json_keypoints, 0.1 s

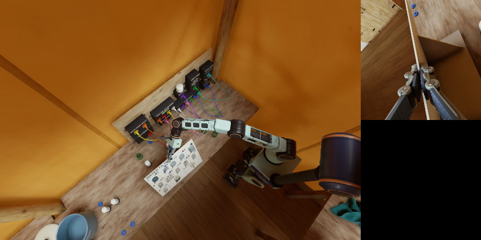R 505 561 278, -34 68 -66, 87 -5 -49, 2. Base. Camera 264 626 1453, 31 -26 -91, -68 -73 -3
{"arm": {"points": [545.0, 480.4, 356.5, 494.9, 561.9, 283.2, 514.2, 560.9, 272.2]}, "base": [0.0, 0.0, 0.000]}

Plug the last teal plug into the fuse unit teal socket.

{"arm": {"points": [551.0, 478.8, 341.8, 502.2, 561.0, 268.7, 519.6, 560.1, 258.8]}, "base": [0.2, 0.0, 0.000]}
